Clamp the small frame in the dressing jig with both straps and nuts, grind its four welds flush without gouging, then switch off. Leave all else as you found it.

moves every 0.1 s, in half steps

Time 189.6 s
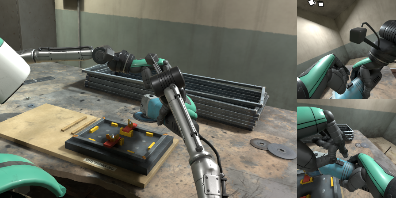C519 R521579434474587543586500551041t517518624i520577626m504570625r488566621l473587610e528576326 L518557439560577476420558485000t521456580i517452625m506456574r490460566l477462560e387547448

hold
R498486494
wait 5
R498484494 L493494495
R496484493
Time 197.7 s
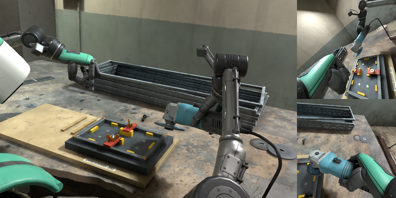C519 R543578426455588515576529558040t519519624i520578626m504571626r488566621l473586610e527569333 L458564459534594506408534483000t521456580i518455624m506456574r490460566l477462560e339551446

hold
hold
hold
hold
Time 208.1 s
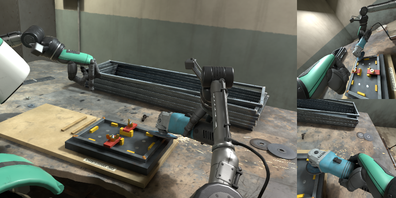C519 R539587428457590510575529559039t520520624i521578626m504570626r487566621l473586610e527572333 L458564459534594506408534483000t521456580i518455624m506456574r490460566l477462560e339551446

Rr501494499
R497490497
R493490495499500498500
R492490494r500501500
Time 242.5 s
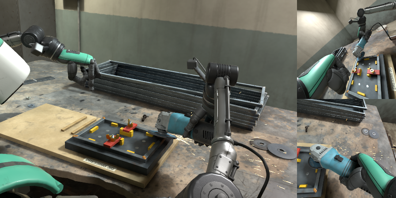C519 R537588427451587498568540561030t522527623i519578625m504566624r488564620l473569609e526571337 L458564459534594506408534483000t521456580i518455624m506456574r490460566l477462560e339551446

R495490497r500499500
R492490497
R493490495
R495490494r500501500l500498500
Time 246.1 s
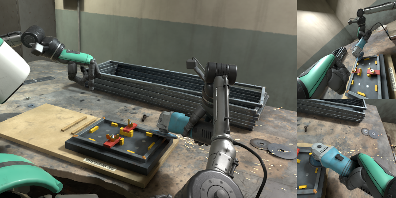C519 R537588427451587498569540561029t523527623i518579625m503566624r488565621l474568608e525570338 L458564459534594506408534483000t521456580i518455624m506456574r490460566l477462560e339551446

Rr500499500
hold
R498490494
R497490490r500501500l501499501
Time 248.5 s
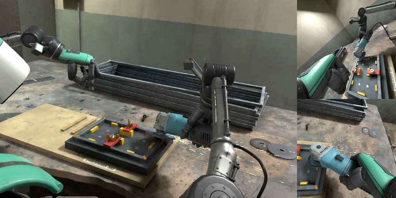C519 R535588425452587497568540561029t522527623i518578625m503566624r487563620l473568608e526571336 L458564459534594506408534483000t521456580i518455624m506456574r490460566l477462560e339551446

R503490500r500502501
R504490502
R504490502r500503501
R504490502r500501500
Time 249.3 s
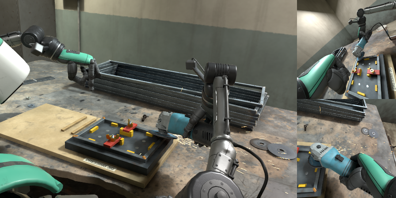C519 R537588426452587497569540561029t522527623i518578625m503566624r487566621l473568608e526570338 L458564459534594506408534483000t521456580i518455624m506456574r490460566l477462560e339551446

hold
hold
R499490498
hold
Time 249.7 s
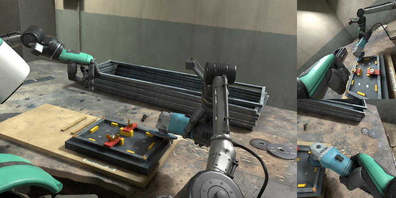C519 R537588426452588496569540561029t522527623i518578625m503566624r487564620l473568608e526570338 L458564459534594506408534483000t521456580i518455624m506456574r490460566l477462560e339551446

hold
hold
hold
hold
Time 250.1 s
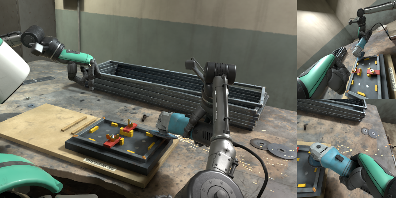C519 R537588426452588496569540561029t522527623i518578625m503566624r487564620l473568608e525570338 L458564459534594506408534483000t521456580i518455624m506456574r490460566l477462560e339551446

hold
R499492498
hold
hold
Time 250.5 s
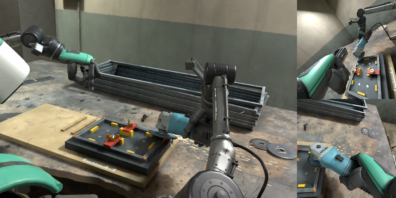C519 R537588426452588496569540561029t522527623i518578625m503566624r487564620l473568608e525570338 L458564459534594506408534483000t521456580i518455624m506456574r490460566l477462560e339551446

hold
hold
hold
R497490497
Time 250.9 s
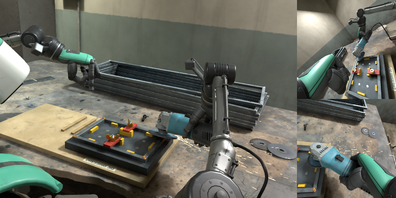C519 R537588426452588496569540561029t522527623i518578625m503566624r487564620l473568608e525570338 L458564459534594506408534483000t521456580i518455624m506456574r490460566l477462560e339551446

R496490495
R493490495
R493490495
R495492494
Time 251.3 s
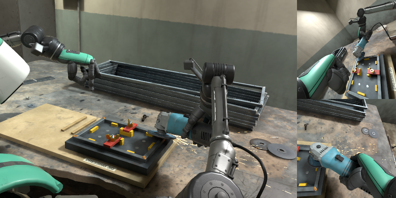C519 R536588426452588496569540561029t522527623i518578625m503566624r487564620l473568608e526571337 L458564459534594506408534483000t521456580i518455624m506456574r490460566l477462560e339551446

R495492494
hold
R497490497
hold
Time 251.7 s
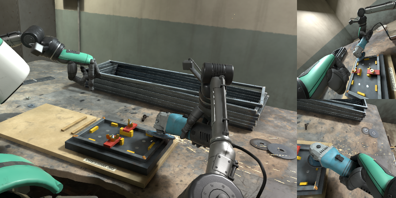C519 R535588425452588496569540561029t522527623i519578625m503566624r487564620l473568608e526571337 L458564459534594506408534483000t521456580i518455624m506456574r490460566l477462560e339551446

hold
hold
hold
hold
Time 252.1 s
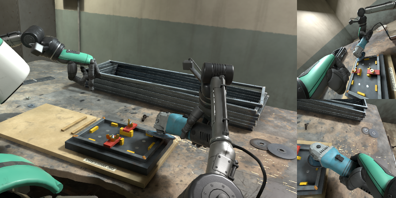C519 R535588425452588496569540561029t522527623i519578625m503566624r487564620l473568608e526571337 L458564459534594506408534483000t521456580i518455624m506456574r490460566l477462560e339551446

hold
hold
hold
hold
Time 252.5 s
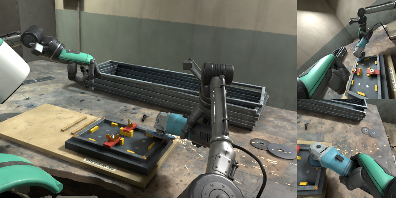C519 R535588425452588496569540561029t522527623i519578625m503566624r487564620l473568608e526571337 L458564459534594506408534483000t521456580i518455624m506456574r490460566l477462560e339551446

hold
hold
hold
hold
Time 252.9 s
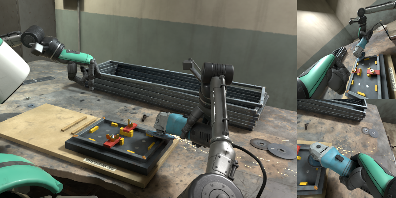C519 R535588425452588496569540561029t522527623i519578625m503566624r487564620l473568608e526571337 L458564459534594506408534483000t521456580i518455624m506456574r490460566l477462560e339551446

hold
hold
hold
R502490499
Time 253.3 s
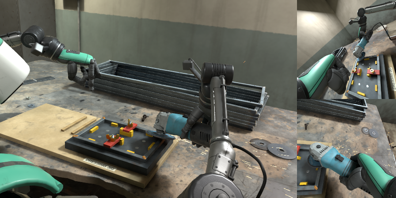C519 R535588425452588496569540561029t522527623i519578625m503566624r487564620l473568608e526571337 L458564459534594506408534483000t521456580i518455624m506456574r490460566l477462560e339551446

R503490500497500500500
R504490502
R504490502
R507490502
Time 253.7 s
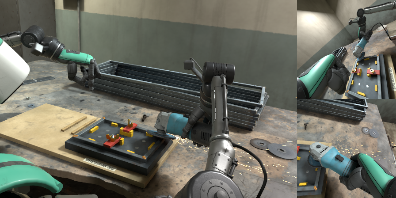C519 R536588426452588495568541560029t522528623i519578625m503566624r487564620l473568608e525570338 L458564459534594506408534483000t521456580i518455624m506456574r490460566l477462560e339551446

hold
R503490500
hold
hold
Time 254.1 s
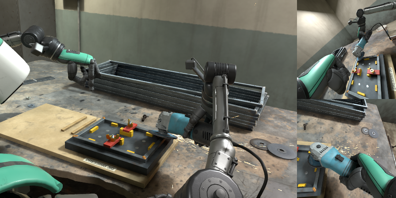C519 R537588426452588495569541560029t522528623i519578625m503566624r487564620l473568609e525570338 L458564459534594506408534483000t521456580i518455624m506456574r490460566l477462560e339551446

hold
hold
hold
hold
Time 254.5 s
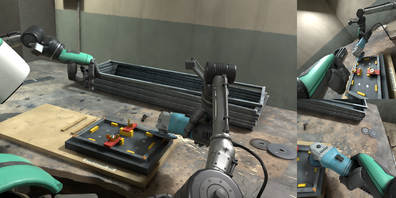C519 R537588426452588495569541560029t522528623i519578625m503566624r487564620l473568608e525570338 L458564459534594506408534483000t521456580i518455624m506456574r490460566l477462560e339551446

hold
hold
hold
hold
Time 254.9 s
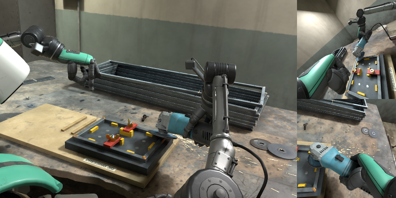C519 R537588426452588495568541560029t522528623i519578625m503566624r487564620l473568609e525570338 L458564459534594506408534483000t521456580i518455624m506456574r490460566l477462560e339551446

R496490498
R493490498
R492492497
R492492494
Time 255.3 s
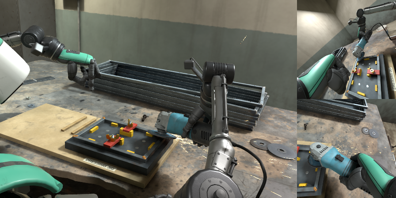C519 R536588426452588495569541560029t522528623i519578625m503566624r487564620l473568609e525570338 L458564459534594506408534483000t521456580i518455624m506456574r490460566l477462560e339551446

R492490494
R493490495
R496492495
R496492495
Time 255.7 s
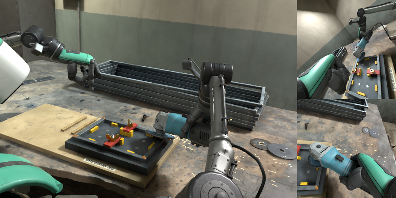C519 R535588426452588495569541560029t522528623i519578625m503566624r487564620l473568609e526571337 L458564459534594506408534483000t521456580i518455624m506456574r490460566l477462560e339551446

hold
hold
hold
hold
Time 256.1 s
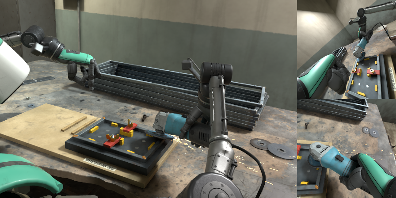C519 R534588425452588495568541560029t522528623i519578625m503566624r487564620l473568608e526571337 L458564459534594506408534483000t521456580i518455624m506456574r490460566l477462560e339551446

hold
Rt502536483m501491496r500499500
hold
hold
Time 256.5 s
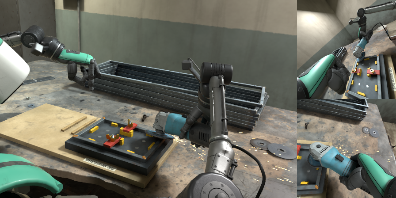C519 R535588425452588495568541560029t523528623i519578625m504566624r487564620l473568608e526571337 L458564459534594506408534483000t521456580i518455624m506456574r490460566l477462560e339551446

Rm501491496r500501500
hold
hold
Rr500498500
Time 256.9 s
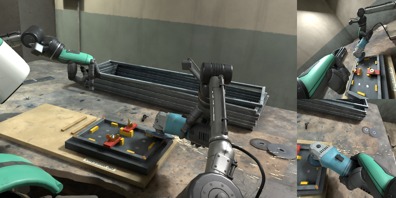C519 R535588425452588495568541560029t523528623i519578625m504566624r487565620l473568608e526571337 L458564459534594506408534483000t521456580i518455624m506456574r490460566l477462560e339551446

hold
R502490499
R503490500r500503501
R504490502499502498500
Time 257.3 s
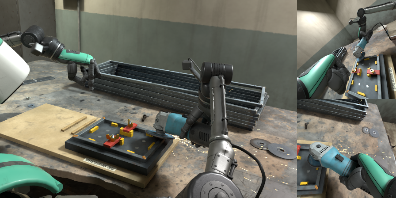C519 R535588426452588495568541560029t523528623i519578625m504566624r487564621l473568608e526571337 L458564459534594506408534483000t521456580i518455624m506456574r490460566l477462560e339551446

R504490502
R504490502r500499500
R504490502
hold
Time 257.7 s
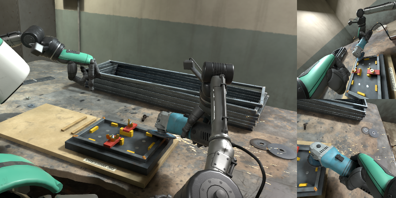C519 R536588426452588495569541560029t523528623i519578625m504566624r487565621l473568608e525570338 L458564459534594506408534483000t521456580i518455624m506456574r490460566l477462560e339551446

Ri500472493r500502500
hold
hold
Rt499534484r500497499
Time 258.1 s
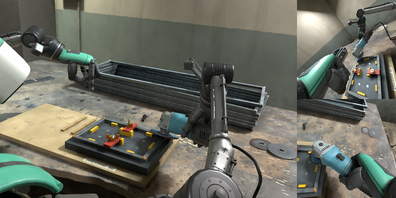C519 R536589427452588495569541559028t525529622i516578624m504566624r487567621l473567608e525570339 L458564459534594506408534483000t521456580i518455624m506456574r490460566l477462560e339551446

Rt498534485i503472494r501495499l501500500
hold
Rr500501500
Rr499504501l501499500
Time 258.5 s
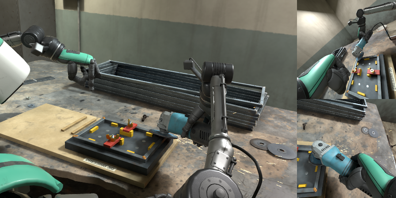C519 R536588427452588495569541559028t524529622i517578624m504566624r488564621l474568609e525570339 L458564459534594506408534483000t521456580i518455624m506456574r490460566l477462560e339551446

hold
Rt498534485r500499500
hold
hold
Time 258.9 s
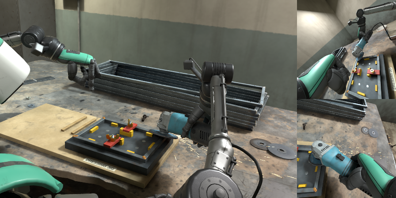C519 R536588427452588495569541559028t524528622i517578624m504566624r487565621l474568609e525570339 L458564459534594506408534483000t521456580i518455624m506456574r490460566l477462560e339551446

Rt497534485r500501500l500498500
hold
hold
Rr500499500l501499500
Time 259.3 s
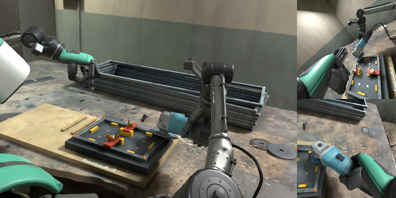C519 R536588427452588495569541559028t523528622i517578624m504566624r487566621l473568609e525570339 L458564459534594506408534483000t521456580i518455624m506456574r490460566l477462560e339551446

R500488497r500498499
R500476497
R502460496r501500500l501498500
R508450494r500499500l500498500
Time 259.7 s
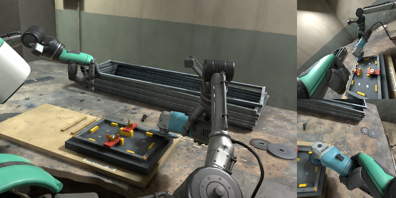C519 R536586427452588495569541559028t523528622i517578624m504565624r488564620l474568609e525569340 L458564459534594506408534483000t521456580i518455624m506456574r490460566l477462560e339551446

R514450488
R521452487
R522452489i503471493r500502501l500501500
R516464491
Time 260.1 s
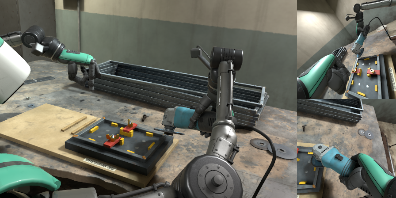C519 R541579425453588493569542558028t523528622i517579624m503565624r487564621l474567609e524565341 L458564459534594506408534483000t521456580i518455624m506456574r490460566l477462560e339551446

hold
R499486496
Re505500488
R499486498507498502500t497534485r500501500l499499500
